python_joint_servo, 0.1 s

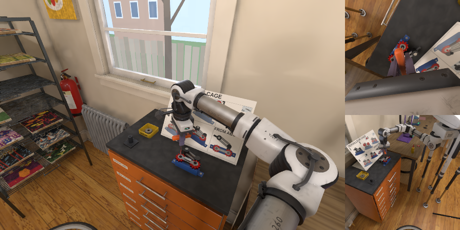R joints 63 99 -81 99 -80 97 -63, 740 -114 148, 1 0 -100, 99 17 1, 15. Torso joints 688. Base. Head -8 33. Camera 258 -12 595, 83 -12 -55, -14 -99 0
arm.servo_j([1.100, 1.720, -1.422, 1.723, -1.403, 1.686, -1.093])
arm.gripper.move(0.015)
torso.move(0.688)
base.move(0.000, 0.000, 0.000)
head.move(-0.138, 0.577)

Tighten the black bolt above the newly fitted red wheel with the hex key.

arm.servo_j([1.096, 1.698, -1.403, 1.727, -1.424, 1.712, -1.617])
arm.gripper.move(0.000)
